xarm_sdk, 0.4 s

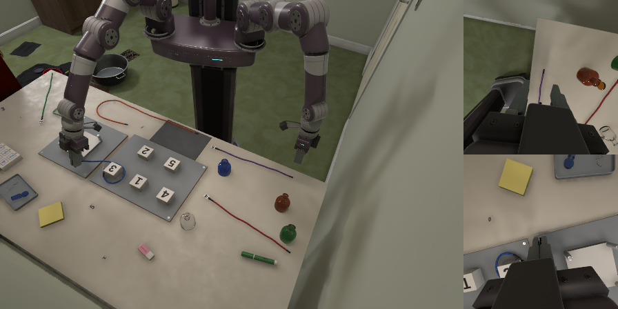R 578 -396 75, 34 -14 -93, -39 -92 0, 5. L 426 446 125, 5 3 -100, 94 -33 3, 44. Base. Camera 1115 245 956, -61 -6 -79, -15 99 5
right.set_servo_cartesian([578.1, -396.3, 74.7, -179.9, -21.6, -22.9])
right.set_gripper_position(45)
left.set_servo_cartesian([426.2, 445.8, 124.7, 178.0, -2.6, 70.8])
left.set_gripper_position(401)
base.move(0.0, 0.0, 0.0)

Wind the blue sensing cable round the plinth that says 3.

right.set_servo_cartesian([628.2, -360.4, 67.4, -188.6, -21.1, 5.3])
right.set_gripper_position(0)
left.set_servo_cartesian([426.0, 446.0, 124.6, 178.0, -2.5, 70.8])
